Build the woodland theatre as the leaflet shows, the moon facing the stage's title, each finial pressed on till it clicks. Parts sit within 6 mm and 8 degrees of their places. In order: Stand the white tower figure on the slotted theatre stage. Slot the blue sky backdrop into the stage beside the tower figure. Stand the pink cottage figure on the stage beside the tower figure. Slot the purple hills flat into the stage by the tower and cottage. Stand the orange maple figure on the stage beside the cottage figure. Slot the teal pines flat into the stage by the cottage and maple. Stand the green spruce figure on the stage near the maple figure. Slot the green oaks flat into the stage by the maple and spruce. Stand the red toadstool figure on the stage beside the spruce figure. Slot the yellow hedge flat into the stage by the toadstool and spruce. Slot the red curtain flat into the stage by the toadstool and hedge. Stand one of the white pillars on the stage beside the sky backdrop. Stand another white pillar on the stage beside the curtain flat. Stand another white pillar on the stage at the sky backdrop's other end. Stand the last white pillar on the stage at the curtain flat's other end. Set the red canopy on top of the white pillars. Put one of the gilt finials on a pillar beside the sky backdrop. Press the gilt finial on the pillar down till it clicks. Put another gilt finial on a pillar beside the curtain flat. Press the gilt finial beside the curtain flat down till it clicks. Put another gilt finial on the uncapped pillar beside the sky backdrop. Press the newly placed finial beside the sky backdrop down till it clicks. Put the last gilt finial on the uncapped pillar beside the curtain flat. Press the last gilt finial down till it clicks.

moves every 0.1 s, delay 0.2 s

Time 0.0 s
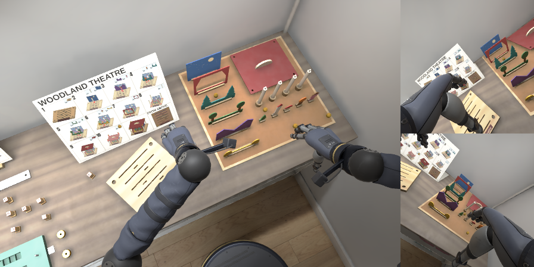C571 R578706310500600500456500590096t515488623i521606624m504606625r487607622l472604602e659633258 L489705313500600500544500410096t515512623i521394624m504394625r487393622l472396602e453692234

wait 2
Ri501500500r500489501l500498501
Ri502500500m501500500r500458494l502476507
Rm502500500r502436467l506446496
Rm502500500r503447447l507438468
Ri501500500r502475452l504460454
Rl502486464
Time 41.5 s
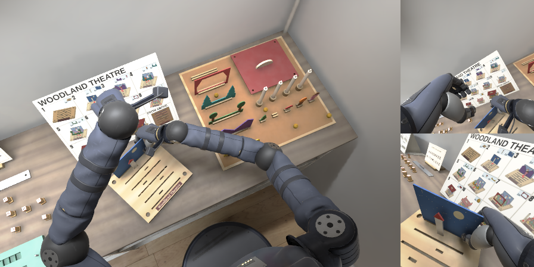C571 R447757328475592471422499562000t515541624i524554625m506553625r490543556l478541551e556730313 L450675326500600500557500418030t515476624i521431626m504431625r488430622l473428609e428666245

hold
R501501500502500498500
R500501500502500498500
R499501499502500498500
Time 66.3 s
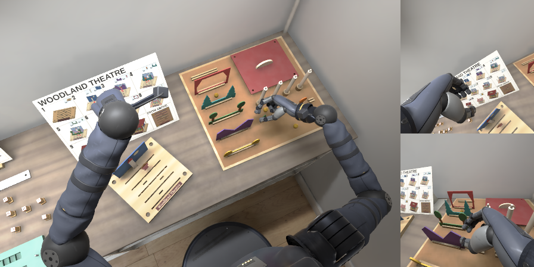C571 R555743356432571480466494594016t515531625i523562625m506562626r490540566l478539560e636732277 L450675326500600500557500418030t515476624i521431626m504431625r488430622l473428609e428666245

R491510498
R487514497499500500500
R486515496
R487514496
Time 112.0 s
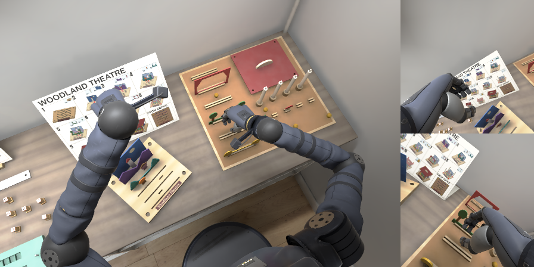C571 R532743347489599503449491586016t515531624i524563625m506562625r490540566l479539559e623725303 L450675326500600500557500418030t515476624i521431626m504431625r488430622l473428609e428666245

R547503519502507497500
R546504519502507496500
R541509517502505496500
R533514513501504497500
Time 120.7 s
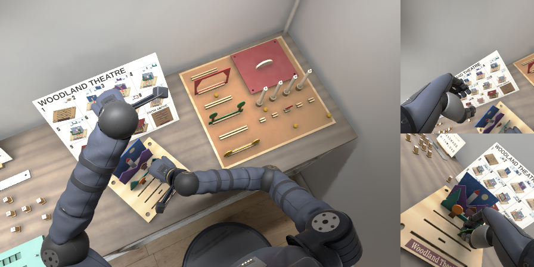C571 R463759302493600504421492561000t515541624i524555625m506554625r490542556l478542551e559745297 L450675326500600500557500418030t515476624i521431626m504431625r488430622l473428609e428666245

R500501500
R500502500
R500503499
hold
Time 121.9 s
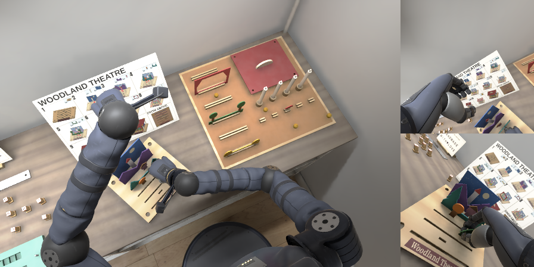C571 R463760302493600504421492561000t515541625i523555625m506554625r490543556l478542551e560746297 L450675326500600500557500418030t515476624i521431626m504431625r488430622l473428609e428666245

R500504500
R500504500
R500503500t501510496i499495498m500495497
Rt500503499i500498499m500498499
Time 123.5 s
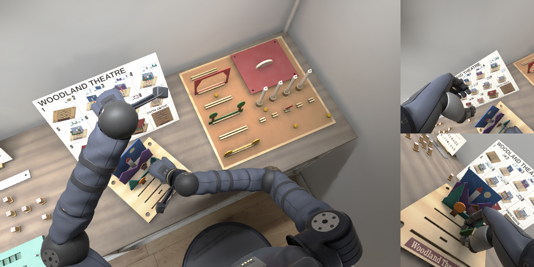C571 R463762302493600504421492561012t515533625i524560625m506560625r490541562l478540557e560746296 L450675326500600500557500418030t515476624i521431626m504431625r488430622l473428609e428666245

Rr500500502
Rr500500502
hold
hold
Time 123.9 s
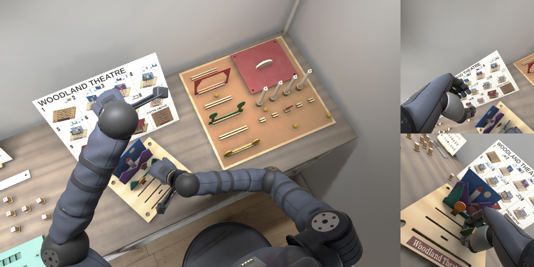C571 R464762302493600504421492561012t515533625i524560625m506560625r490541565l478540559e561747296 L450675326500600500557500418030t515476624i521431626m504431625r488430622l473428609e428666245

R500493500r500499501
R500486500
R500479499
R501474500t500498499i500502500m500503500e490490509
R503469503e493482520
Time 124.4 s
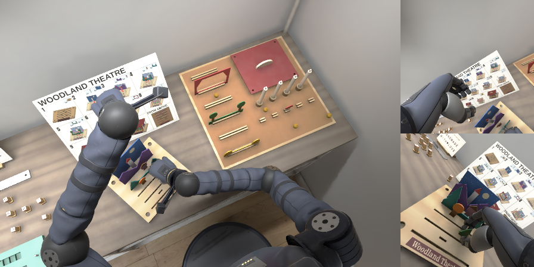C571 R464759302493600504421492561012t515533625i524560625m506560625r490540566l478540559e559746297 L450675326500600500557500418030t515476624i521431626m504431625r488430622l473428609e428666245

R509469508499501500500t500498500e499477527
R521478518498504501500e515484523
R534488529498507502500e532494515
R540493534498507502500
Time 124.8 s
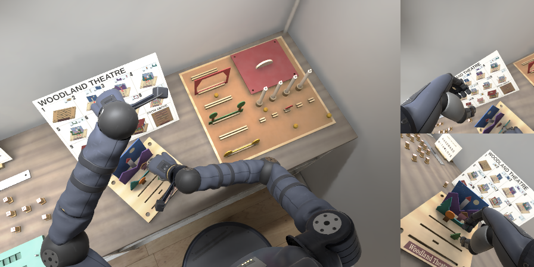C571 R466746303493600504421492561016t515531624i524562625m506563625r490540566l478540559e557739305 L450675326500600500557500418030t515476624i521431626m504431625r488430622l473428609e428666245

R540493534499507502500
R539493534499508502500
R539494534498508502500
R539494534498507502500
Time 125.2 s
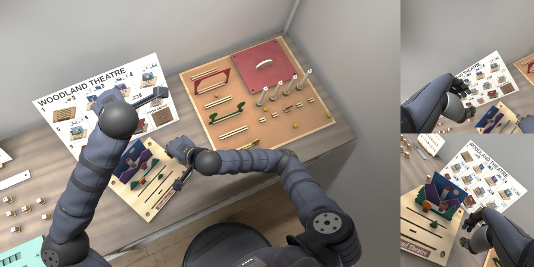C571 R484742319490599502430491570017t515531624i524562625m506563625r490540566l478540559e577737310 L450675326500600500557500418030t515476624i521431626m504431625r488430622l473428609e428666245

R540493533499507502500
R540493533499507502500
R539494534498507502500e540487500
R539494534498508503500
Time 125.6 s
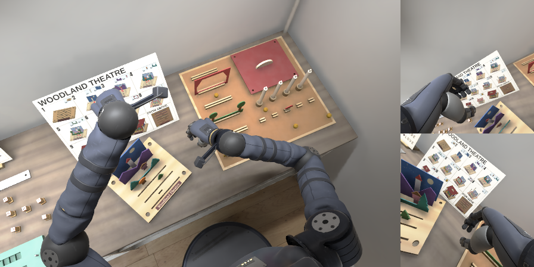C571 R501739334486599501438491578017t515531624i524562625m506563625r490540566l478540559e595733311 L450675326500600500557500418030t515476624i521431626m504431625r488430622l473428609e428666245

R539493534499508503500
R539493534499507502500
R539493534498507502500
R540493533498508502500
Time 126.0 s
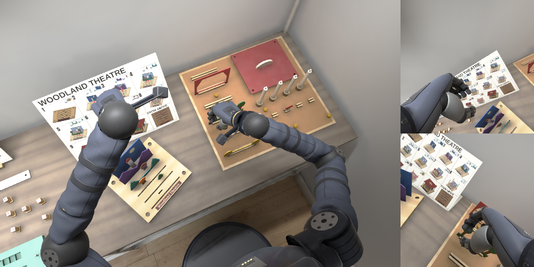C571 R518736349482598500448490585017t515531624i524562625m506563625r490540566l478540559e611727310 L450675326500600500557500418030t515476624i521431626m504431625r488430622l473428609e428666245

R539494533499508502500
R535500530499507502500
R529506525499505502500
R517511515499503501500
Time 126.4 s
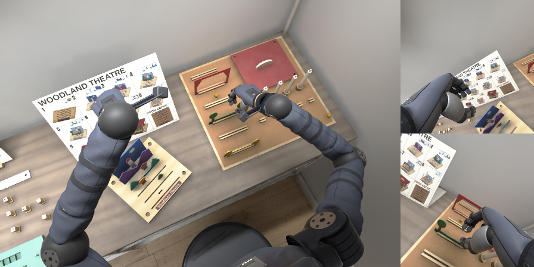C571 R533733362479598500457491590017t515531624i524562625m506563625r490540566l478540559e619723308 L450675326500600500557500418030t515476624i521431626m504431625r488430622l473428609e428666245

R507513505
R501508500
hold
hold
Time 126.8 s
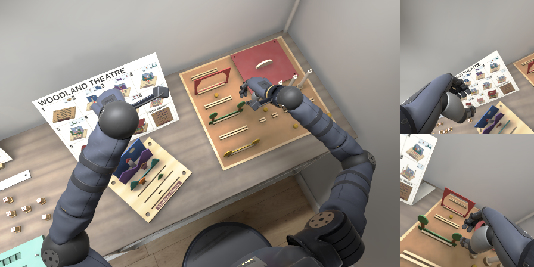C571 R541738369477597499462492592017t515531624i524562625m506563625r490540566l478540559e624722304 L450675326500600500557500418030t515476624i521431626m504431625r488430622l473428609e428666245

hold
hold
R498506500
R497511500501500500500
R496516499
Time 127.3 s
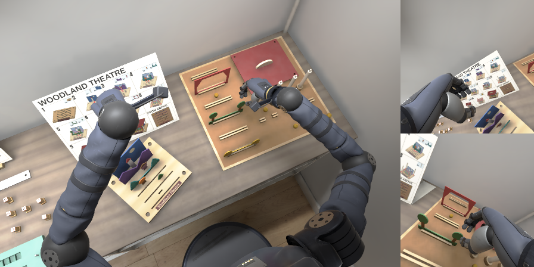C571 R541738369477597499462492592017t515531624i524562625m506563625r490540566l478540559e624722304 L450675326500600500557500418030t515476624i521431626m504431625r488430622l473428609e428666245

R496517499
R496516500
R497512500
R498506500
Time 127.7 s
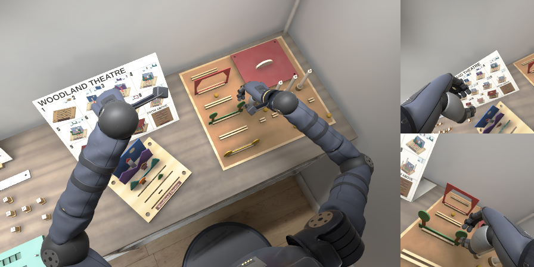C571 R540744369477597500462491592017t515531624i524562625m506563625r490540566l478540559e623725303 L450675326500600500557500418030t515476624i521431626m504431625r488430622l473428609e428666245

hold
R500500499
Rt500505500i500497500m500497500
R500500500t500506500i500496500m500496500
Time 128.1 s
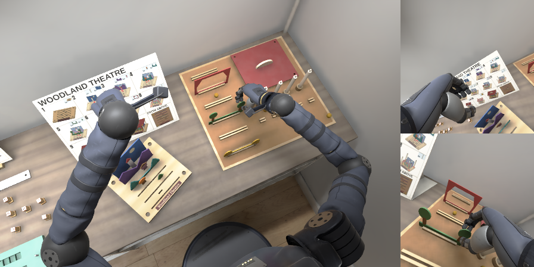C571 R539748369477597500462491592017t515531624i524562625m506563625r490540566l478540559e622726302 L450675326500600500557500418030t515476624i521431626m504431625r488430622l473428609e428666245

Ri500496500m500496500
Rt500505500i500496500m500496500
Rt500505500i500496500m500496500
Rt500505500i500496500m500496500
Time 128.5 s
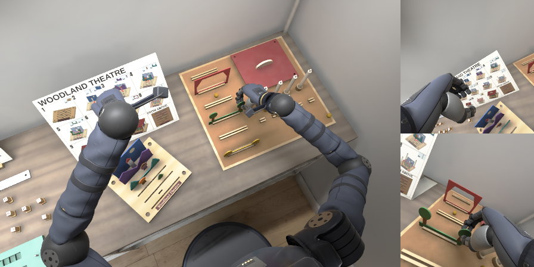C571 R539748369477597500462491592008t515536625i524559625m506559625r490540566l478540559e623726302 L450675326500600500557500418030t515476624i521431626m504431625r488430622l473428609e428666245

Rt500505500i500495500m500496500
Rt500501500i500495500m500495500
Rt500503499i500499500m500499500
Rt501511496i499497498m499497498r500500499
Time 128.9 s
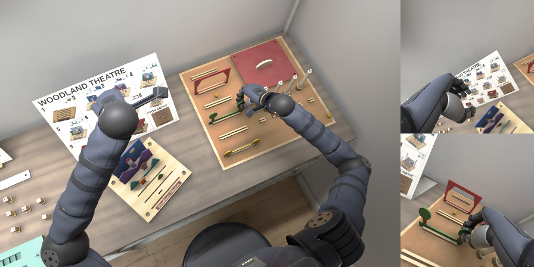C571 R539748369477597500462491592001t515540625i524555626m507556625r490540566l478540559e623726302 L450675326500600500557500418030t515476624i521431626m504431625r488430622l473428609e428666245

Rt502520493i498495497m499495497r500500497l500500498
Rt503523491i497491496m499492495l501500497
Rt503520491r500500497
Rt502519492i498489496m499491495r500500497l501501498
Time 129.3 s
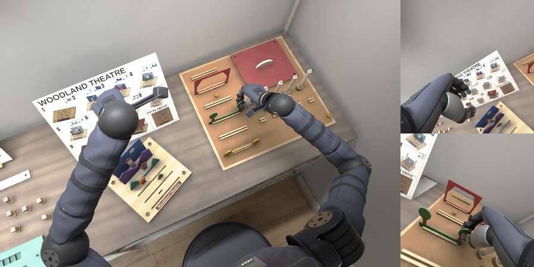C571 R539748369477597500462491592000t515541624i524555625m506555625r490540565l478540559e623726302 L450675326500600500557500418030t515476624i521431626m504431625r488430622l473428609e428666245

R500499500r500500497l501501498
R500494500r500500497l500500498
R500489500r500500497l500500498
R500487500
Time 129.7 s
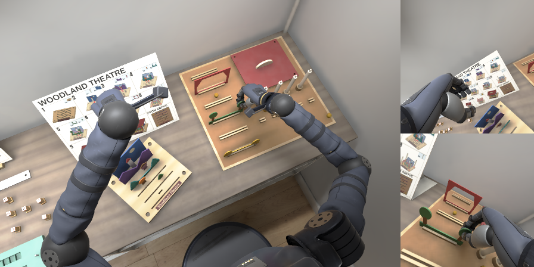C571 R539747369477597500462491592000t515542624i524555625m505555625r490540561l479540555e622726302 L450675326500600500557500418030t515476624i521431626m504431625r488430622l473428609e428666245

R500488499r500501497l500501498
R500493499
R500497500
Rr500501499l500501498
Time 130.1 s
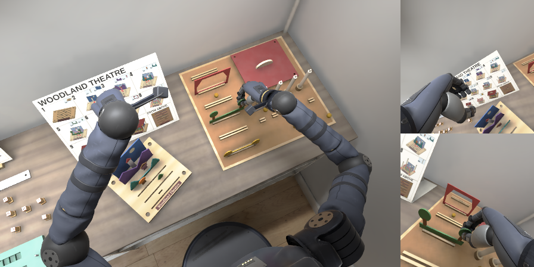C571 R539742369477597500462491592000t514542624i524554625m505555625r490540558l478541553e622724304 L450675326500600500557500418030t515476624i521431626m504431625r488430622l473428609e428666245

hold
R500499500
R499493499r500502499
R496487497
R486484489500498500500
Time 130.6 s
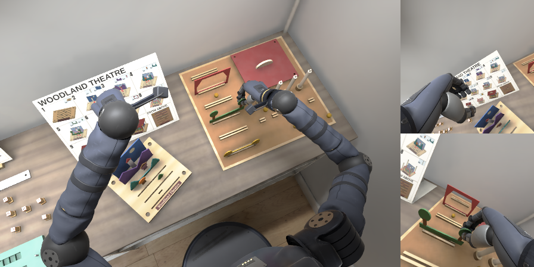C571 R539742369477597500462491592000t514542624i524554625m505555625r490541557l478542551e622724304 L450675326500600500557500418030t515476624i521431626m504431625r488430622l473428609e428666245

R473484479499495500500
R464488472499494501500
R459493469499493501500
R458495467499493501500
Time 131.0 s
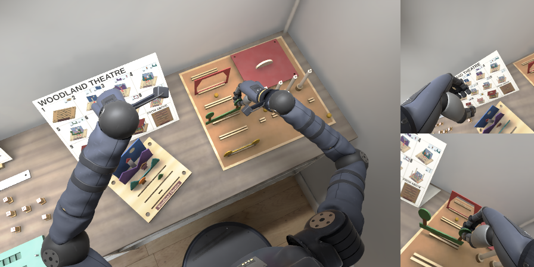C571 R533736364478597499459492591000t514542624i524554625m505555625r490543556l478542550e618724307 L450675326500600500557500418030t515476624i521431626m504431625r488430622l473428609e428666245

R457495467499492502500
R458495467499492502500
R458495467499493501500
R458495467499493501500
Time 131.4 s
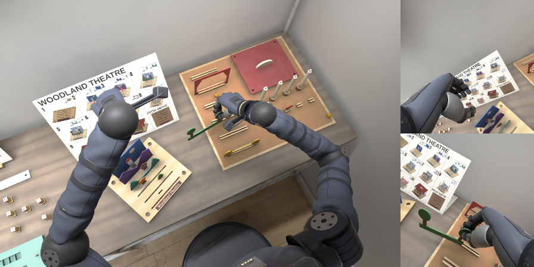C571 R512733348476597495448492585000t514542624i524554625m505555625r490543556l478542550e602730312 L450675326500600500557500418030t515476624i521431626m504431625r488430622l473428609e428666245

R457494467499492501500i497489495r499500500
R458495467499492501500
R458495468499493502500
R458495468499493502500
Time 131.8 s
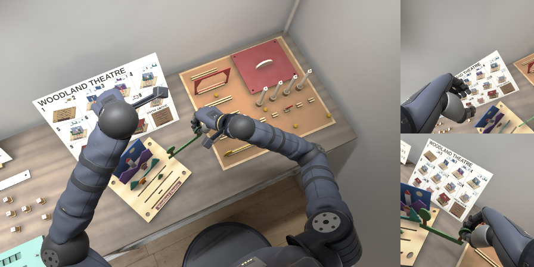C571 R496731335476597491440492580000t514542624i524554625m505555625r490543556l478542550e589732314 L450675326500600500557500418030t515476624i521431626m504431625r488430622l473428609e428666245

R458495468499493501500
R461495469499493501500
R465496472499494501500
R474497480500496501500
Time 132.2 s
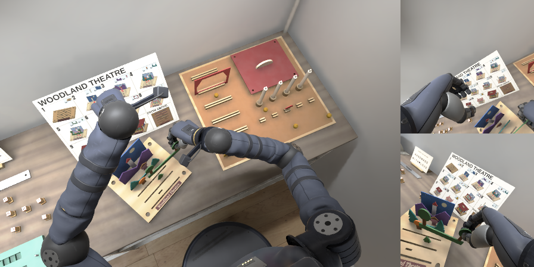C571 R477729321475596487432492573000t514542624i524554625m505555625r490543556l478542550e571733313 L450675326500600500557500418030t515476624i521431626m504431625r488430622l473428609e428666245

R485498488500497501500
R494498495
hold
R500500500
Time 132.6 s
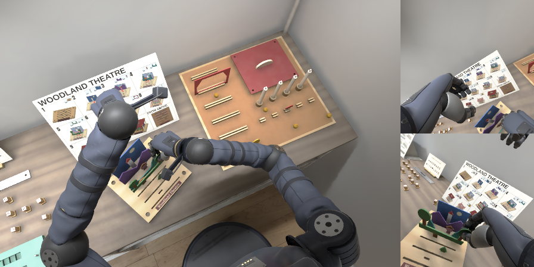C571 R465727311475596485427492567000t514542624i524554625m505555625r490543556l478542550e559732311 L450675326500600500557500418030t515476624i521431626m504431625r488430622l473428609e428666245

hold
hold
R501505499
R501511498500501499500
R501520499
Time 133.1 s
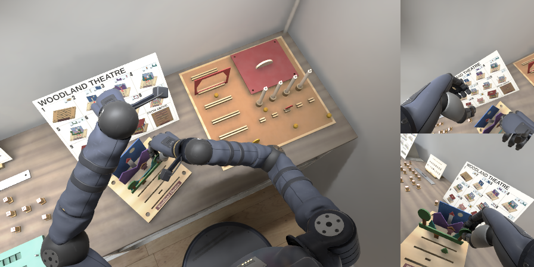C571 R465727311475596485427492567000t514542624i524554625m505555625r490543556l478542550e559732311 L450675326500600500557500418030t515476624i521431626m504431625r488430622l473428609e428666245

R500526499
R500527499
R500523499
R501517500
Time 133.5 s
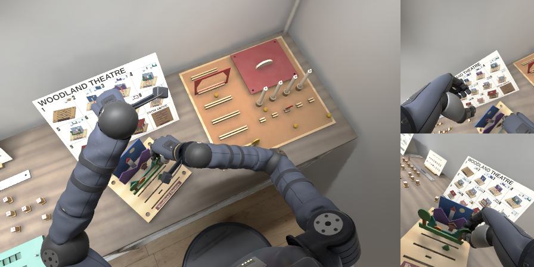C571 R465737310476596485427492568000t514542624i524554625m505555625r490543556l478542550e563737308 L450675326500600500557500418030t515476624i521431626m504431625r488430622l473428609e428666245

R501511500
R500506500
hold
hold
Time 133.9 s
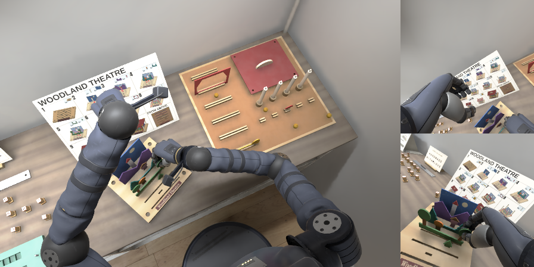C571 R465744310476596485427492568000t514542624i524554625m505555625r490543556l478542550e566740306 L450675326500600500557500418030t515476624i521431626m504431625r488430622l473428609e428666245

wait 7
R500501499
R500502500
R500502500
R500502501
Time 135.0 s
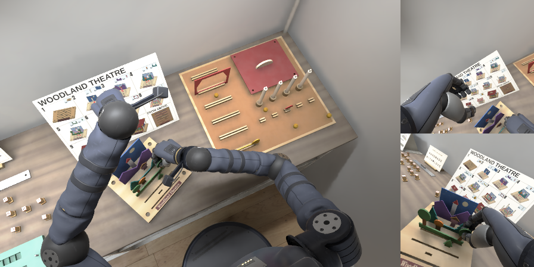C571 R465744310476596485427492568000t514542624i524554625m505555625r490543556l478542550e566740306 L450675326500600500557500418030t515476624i521431626m504431625r488430622l473428609e428666245

R500502501
hold
R500501501
R501502501t502518493i497488495
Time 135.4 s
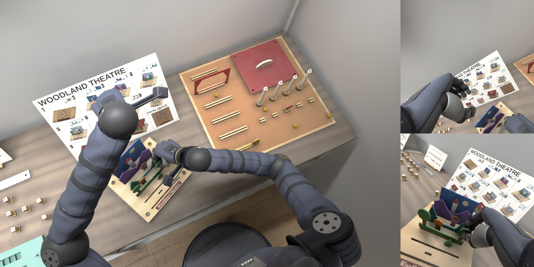C571 R465745311476596485427492568000t514542624i524554625m505555625r490543556l478542550e566740306 L450675326500600500557500418030t515476624i521431626m504431625r488430622l473428609e428666245

R501502501500500499500
R501501501
R501500500501500499500
R500500499502500499500
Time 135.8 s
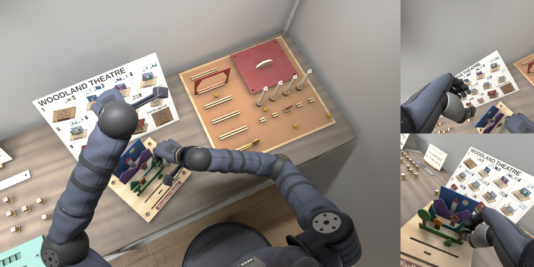C571 R465746311476596485427493568000t514542624i523554625m505555625r490543556l478542550e566740306 L450675326500600500557500418030t515476624i521431626m504431625r488430622l473428609e428666245

R499500498502500498500
R498501497502500498500
R498501498502500499500
R499501499
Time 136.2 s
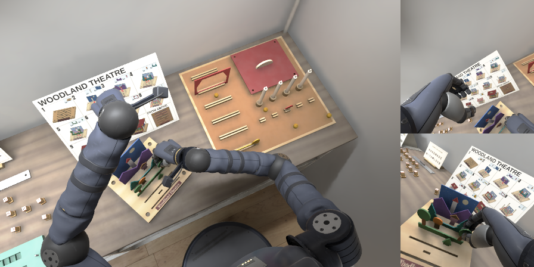C571 R465746311479597487427493568000t514542624i523554625m505555625r490543556l478542550e565739306 L450675326500600500557500418030t515476624i521431626m504431625r488430622l473428609e428666245

hold
hold
hold
hold
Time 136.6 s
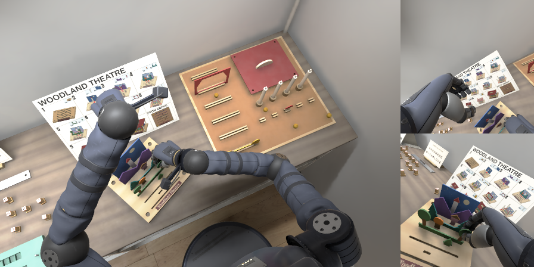C571 R465746310479597489427492568000t514542624i523554625m505555625r490543556l478542550e564739306 L450675326500600500557500418030t515476624i521431626m504431625r488430622l473428609e428666245

hold
hold
hold
hold
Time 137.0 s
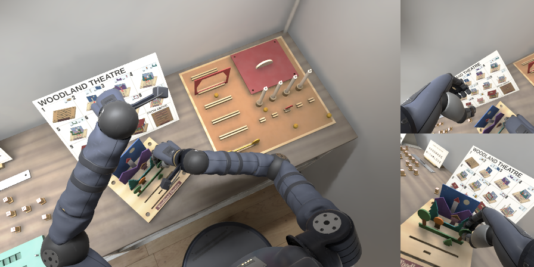C571 R465747310479597488427492568000t514542624i523554625m505555625r490543556l478542550e565740306 L450675326500600500557500418030t515476624i521431626m504431625r488430622l473428609e428666245

hold
hold
hold
hold
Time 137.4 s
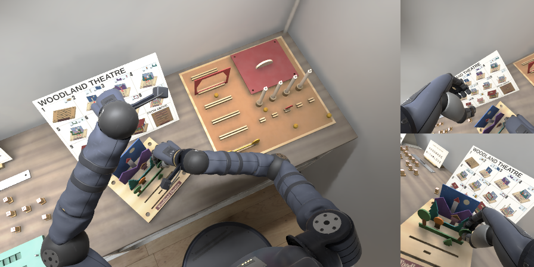C571 R465747310479597488427492568000t514542624i523554625m505555625r490543556l478542550e565740306 L450675326500600500557500418030t515476624i521431626m504431625r488430622l473428609e428666245

hold
hold
hold
R500501500
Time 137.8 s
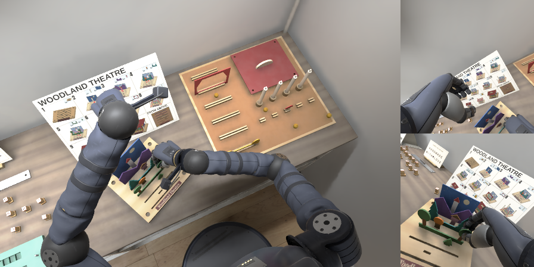C571 R465747310479597488427492568000t514542624i523554625m505555625r490543556l478542550e565740306 L450675326500600500557500418030t515476624i521431626m504431625r488430622l473428609e428666245

R500503500
R500504500
R500503500t501514495i498491497m501493497
Rt500505498i499497499m500498499
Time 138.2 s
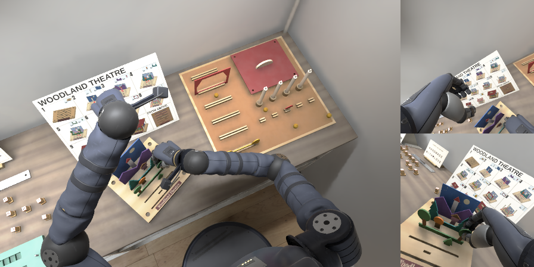C571 R465747310479597488427492568000t514542624i523554625m505555625r490543556l478542550e565740306 L450675326500600500557500418030t515476624i521431626m504431625r488430622l473428609e428666245

Rt500499500i500501500m500501500
Rt500498500i500502500m499502500
Rt500497500i500503500m499503500
Rt500496500i500504500m499504500
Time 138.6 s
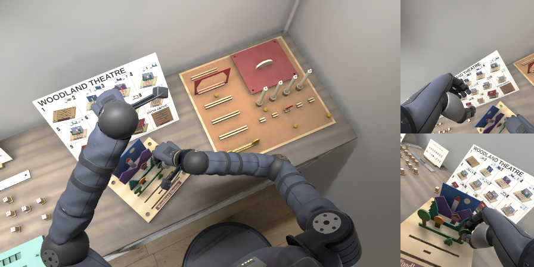C571 R465748310479597488427492568000t514540625i523555625m505556625r490543556l478542550e565740306 L450675326500600500557500418030t515476624i521431626m504431625r488430622l473428609e428666245

Rt501494500i500505500m500505500r500498504l500498504
Ri501503500m501502500r500499504l500499503
Rr500498507l501498506
Rm501499500l501499502
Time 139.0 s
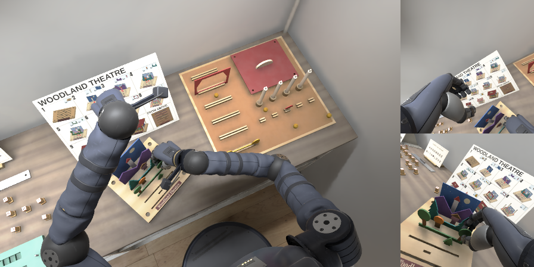C571 R465748310479597488427492568011t514534625i523560625m505561625r490541559l478540553e565740306 L450675326500600500557500418030t515476624i521431626m504431625r488430622l473428609e428666245

Rr500500504l501498503
R501500499r500500502l501499503
R502500498r500500502
Rr500500502
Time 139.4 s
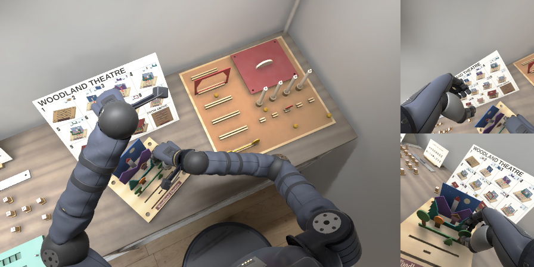C571 R465748310479597488427492568012t514533625i524560625m506560625r490541564l479539556e565740306 L450675326500600500557500418030t515476624i521431626m504431625r488430622l473428609e428666245

Rl500500501
Rr500500501
hold
R500499500e500497503
R501495500
R502489501
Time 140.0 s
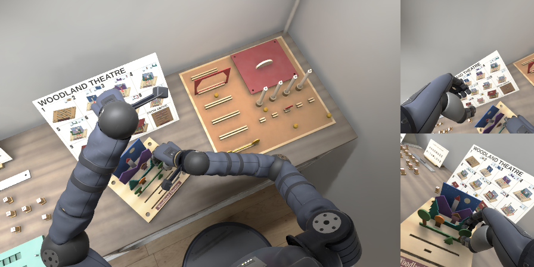C571 R465748310479597488427492568012t514533625i524560625m506560625r490541566l479538559e565740305 L450675326500600500557500418030t515476624i521431626m504431625r488430622l473428609e428666245

R502483503
R503479504
R502481502
R502487502
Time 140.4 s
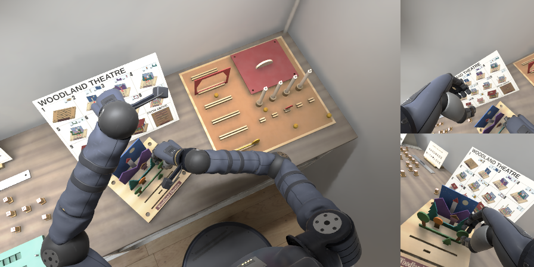C571 R466744311479597489427492568012t514533625i524560625m506560625r490541566l479538559e565738308 L450675326500600500557500418030t515476624i521431626m504431625r488430622l473428609e428666245

R501493501
hold
hold
hold
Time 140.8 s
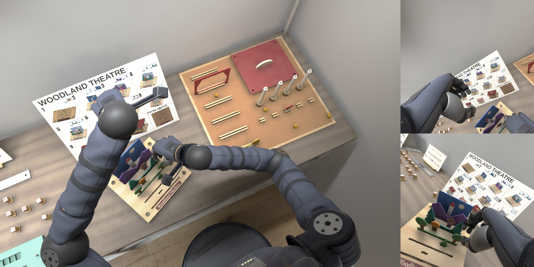C571 R467738312479597489427492568012t514533625i524560625m506560625r490541566l479538559e563736310 L450675326500600500557500418030t515476624i521431626m504431625r488430622l473428609e428666245

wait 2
R500495500e500494501 L500495500e500494500
R500487500e500486501 L500487500e500486500
R501479500e499480501 L500479499e500480500
R501475499e498478501 L501475499e501477500
